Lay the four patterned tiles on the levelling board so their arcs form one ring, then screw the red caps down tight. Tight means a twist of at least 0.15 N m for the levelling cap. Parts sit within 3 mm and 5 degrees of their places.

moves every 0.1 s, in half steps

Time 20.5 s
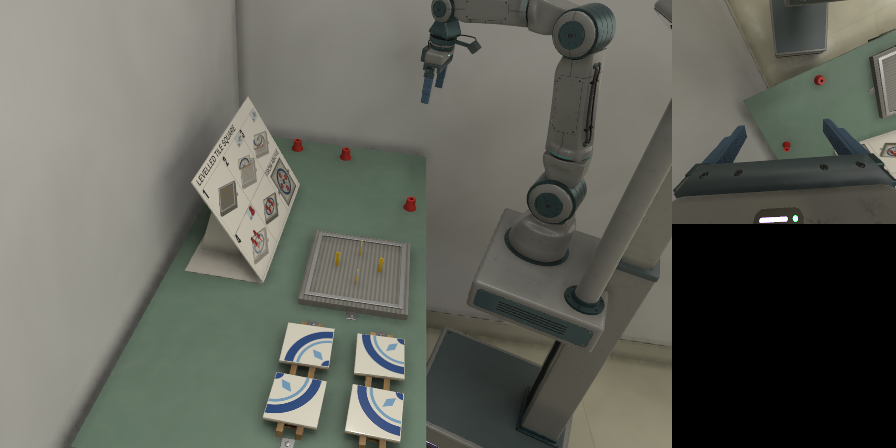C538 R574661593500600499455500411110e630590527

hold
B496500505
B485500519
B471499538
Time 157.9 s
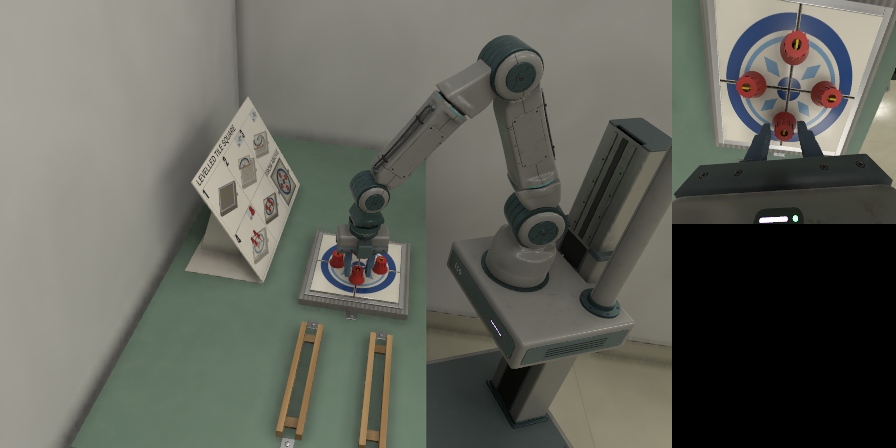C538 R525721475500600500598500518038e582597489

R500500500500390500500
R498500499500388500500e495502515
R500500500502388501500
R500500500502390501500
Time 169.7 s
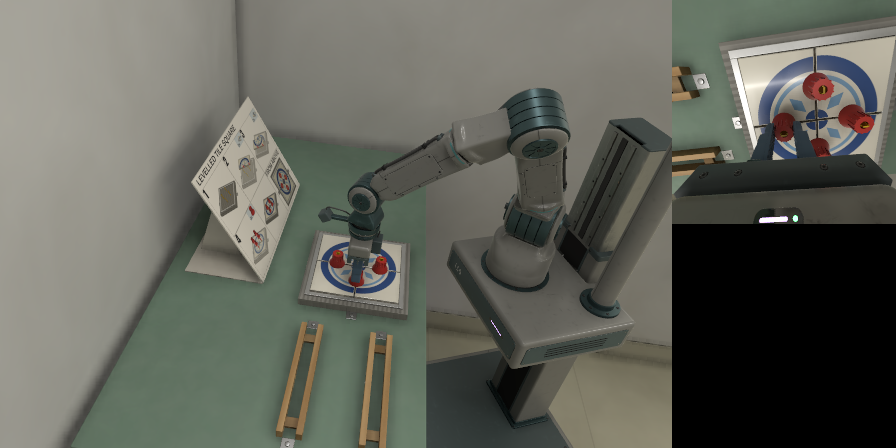C538 R524722475500600500518500598025e586606450

R502502501500528500500e500522460
R502500501500550500500e502542429
R500500500500540500500
R497500501500518500500
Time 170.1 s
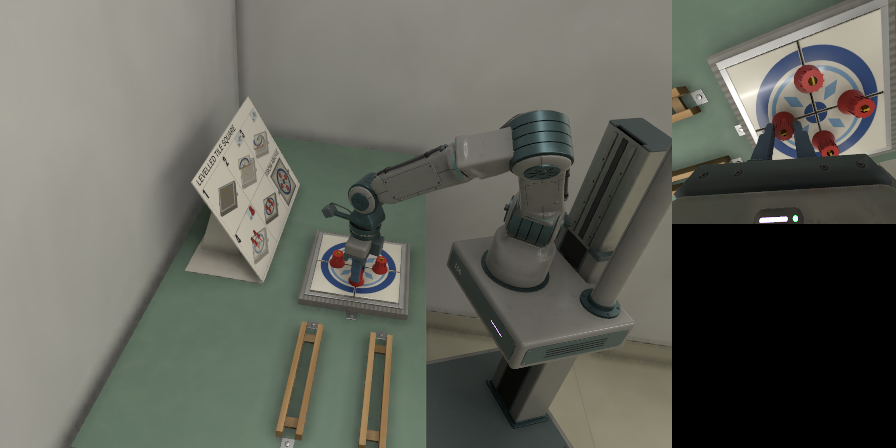C538 R525722475500600500539500592026e587611441

hold
hold
R498500499500504500526
hold
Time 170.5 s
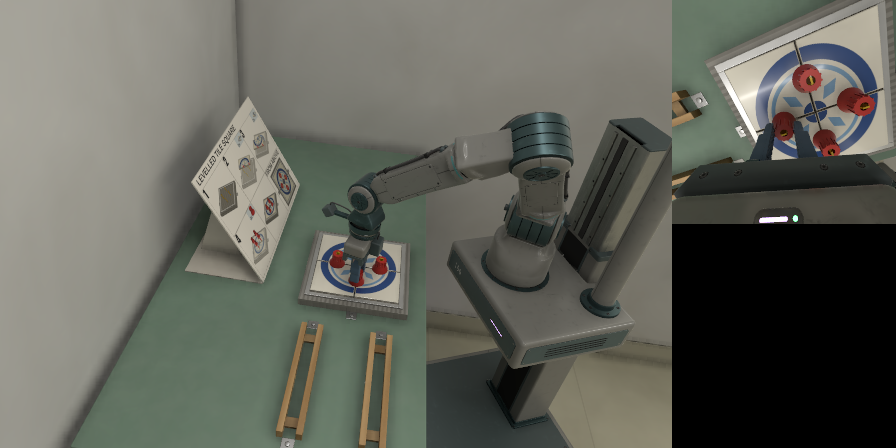C538 R524722475500600500540500591043e586611441

hold
hold
R501486503e508506488
R501462503e521510473
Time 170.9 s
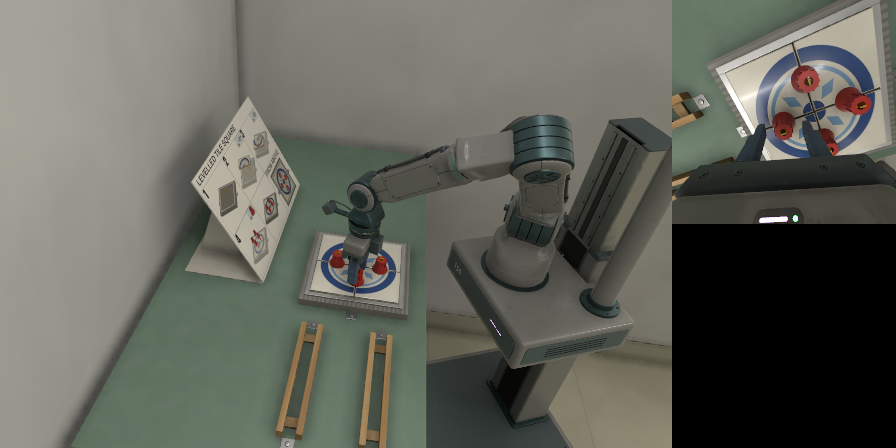C538 R524720475500600500541500591052e587611440

R501436498500496500500e532510464
R501416498500490500500e538514460
R500412500500476500500e534512467
R500422500501458498500e531492495
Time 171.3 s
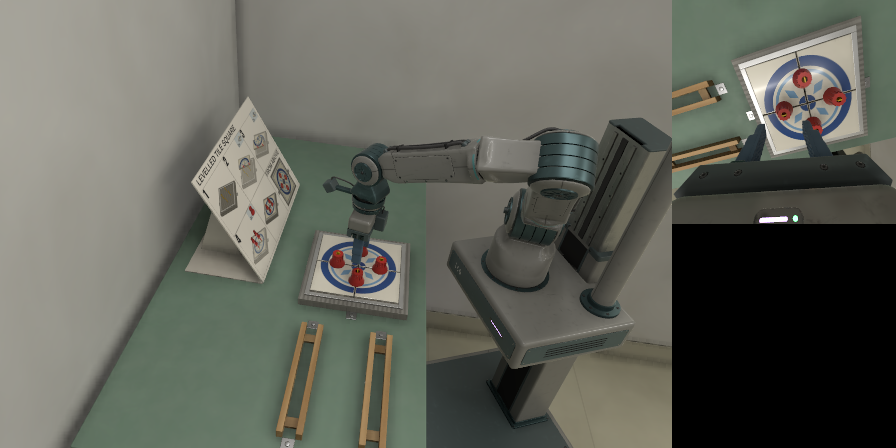C538 R524703475499600500529500596052e595614432

R500438500501444498540e528470526
R499452502500440500540
R499466502500448500540
R500480500500462500500
